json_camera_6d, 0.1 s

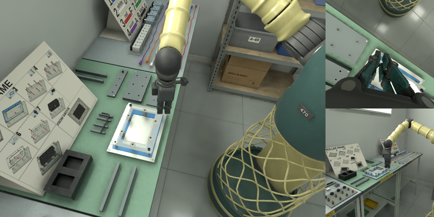R 3 0 826, -6 63 78, 9 78 -62, 8. Base. Camera 1568, 6 -63 -77
{"arm": {"position": [0.003, 0.000, 0.826], "rotation": [0.995, -0.030, 0.099, 0.086, 0.778, -0.622], "gripper": 0.008}, "base": [0.000, 0.000, 0.000]}

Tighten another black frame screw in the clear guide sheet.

{"arm": {"position": [0.002, 0.004, 0.822], "rotation": [0.938, 0.300, -0.174, -0.342, 0.716, -0.608], "gripper": 0.000}, "base": [0.000, 0.000, 0.000]}
